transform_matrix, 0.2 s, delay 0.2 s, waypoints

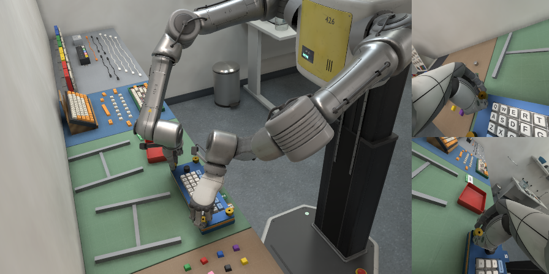R 595 -151 58, 0 0 -100, -35 -94 0, 17, tips 16 33 134, 26 65 135, 6 67 135, -11 47 60. L 598 136 58, 0 -1 -100, -77 -64 1, 17, tips 15 -32 134, 26 -64 135, 7 -65 135, -11 -46 60. Base. Camera 826 829 854, -29 -77 -57, -92 39 -7
right matrix: 0.938 -0.347 -0.002 0.595 -0.347 -0.938 -0.001 -0.151 -0.001 0.001 -1.000 0.058; gripper: 0.017; thumb: 0.016 0.033 0.134; index: 0.026 0.065 0.135; middle: 0.006 0.067 0.135; ring: -0.011 0.047 0.060
left matrix: 0.644 -0.765 0.002 0.598 -0.765 -0.644 -0.013 0.136 0.011 0.006 -1.000 0.058; gripper: 0.017; thumb: 0.015 -0.032 0.134; index: 0.026 -0.064 0.135; middle: 0.007 -0.065 0.135; ring: -0.011 -0.046 0.060
base: 0.000 0.000 0.000

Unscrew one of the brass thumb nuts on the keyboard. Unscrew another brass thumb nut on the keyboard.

right matrix: 0.969 -0.248 -0.003 0.593 -0.248 -0.969 -0.001 -0.151 -0.002 0.002 -1.000 0.058; gripper: 0.002; thumb: 0.015 0.046 0.131; index: 0.024 0.059 0.133; middle: 0.007 0.062 0.133; ring: -0.011 0.046 0.060
left matrix: 0.713 -0.701 0.001 0.598 -0.701 -0.713 0.004 0.136 -0.002 -0.003 -1.000 0.058; gripper: 0.003; thumb: 0.015 -0.045 0.130; index: 0.025 -0.057 0.133; middle: 0.007 -0.061 0.133; ring: -0.011 -0.046 0.061
